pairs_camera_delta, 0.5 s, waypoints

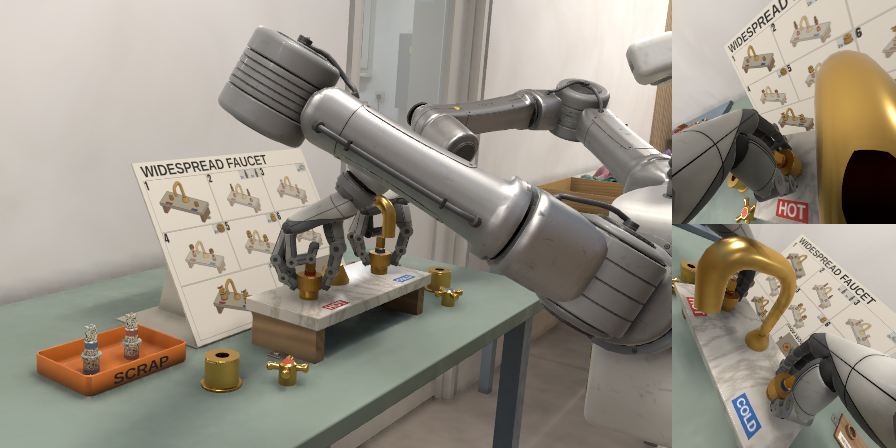R 79 58 1319, -5 98 20, -99 -7 9, 32, tips 15 27 134, 26 74 135, 6 75 134, -11 44 68. L -41 86 1155, -5 98 21, 99 7 -10, 32, tips 15 -26 134, 25 -75 135, 6 -74 135, -11 -43 69. Base. Camera 428, 5 -98 -21

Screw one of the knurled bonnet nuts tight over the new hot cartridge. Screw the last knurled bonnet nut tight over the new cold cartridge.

R: position x=-2 y=+0 z=+0 rotation rx=-3.1 ry=+62.0 rz=+13.3 grip=-15 thumb thumb_x=+1 thumb_y=+16 thumb_z=-3 index index_x=-2 index_y=-11 index_z=-3 middle middle_x=+0 middle_y=-6 middle_z=-1 ring ring_x=+0 ring_y=+1 ring_z=-5 | L: position x=+0 y=+1 z=-2 rotation rx=-3.1 ry=+61.6 rz=+12.7 grip=-15 thumb thumb_x=+1 thumb_y=-18 thumb_z=-4 index index_x=-1 index_y=+8 index_z=-2 middle middle_x=+1 middle_y=+9 middle_z=-3 ring ring_x=+0 ring_y=-1 ring_z=-5 | base forward=+0 left=+0 turn_left=+0.0
